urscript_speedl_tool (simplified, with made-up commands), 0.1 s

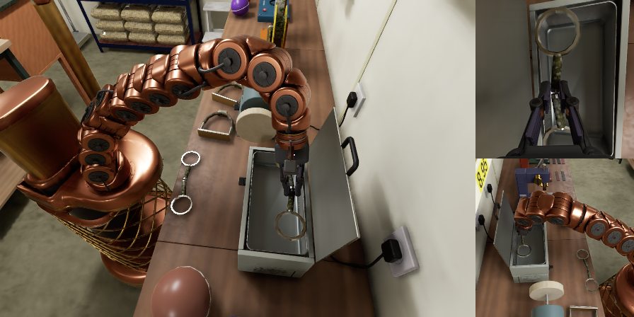R 133 517 302, 12 91 -39, -98 18 11, 14. Camera 714, 0 80 61, 100 0 0

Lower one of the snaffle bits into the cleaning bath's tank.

speedl(in_tool([-0.013, 0.006, 0.035, -0.01, 0.01, 0.04]), a=5)
rq_move(255)
